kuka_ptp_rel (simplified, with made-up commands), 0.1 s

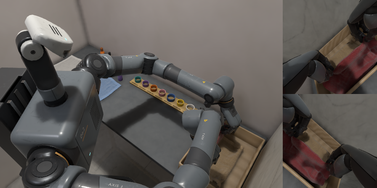R joints 86 30 -83 82 -116 85 -76, 543 40 119, -14 9 -99, 84 -51 -17, 0, tips 17 45 120, 25 60 125, 6 61 125, -13 53 121. L joints 48 50 -45 91 69 -68 0, 641 175 118, -14 10 -98, -73 66 18, 0, tips 16 -46 121, 24 -58 125, 6 -56 124, -13 -50 120. Torso joints 667. Base. Camera 353 -396 933, -9 69 -72, 100 8 -4

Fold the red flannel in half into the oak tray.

R: PTP_REL {A1 -0.30, A2 -0.01, A3 -0.18, A4 -0.84, A5 -0.17, A6 -0.63, A7 -0.66}
L: PTP_REL {A1 0.53, A2 -1.06, A3 -0.43, A4 -1.56, A5 -0.23, A6 0.33, A7 -0.41}
